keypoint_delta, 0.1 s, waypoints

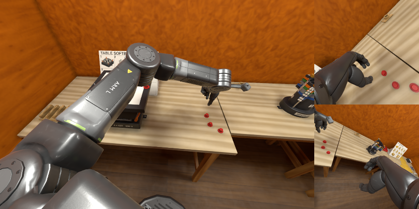R 479 255 109, 0 100 0, 51 0 86, 50, tips 15 14 125, 24 79 125, 6 79 125, -10 40 66, -21 39 60. L 275 461 485, -1 100 0, -26 0 -97, 33, tips 15 -23 125, 24 -71 125, 6 -71 125, -10 -40 66, -21 -39 60. Base. Head 30 43. Camera 1395, -1 71 71, 100 2 0

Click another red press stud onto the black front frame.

R499500500499499496502500505t500500500i500500500m500500500r500500500l500500500 L523580500508501503494501497t500500500r500500500l500500500 B500501500 E496501
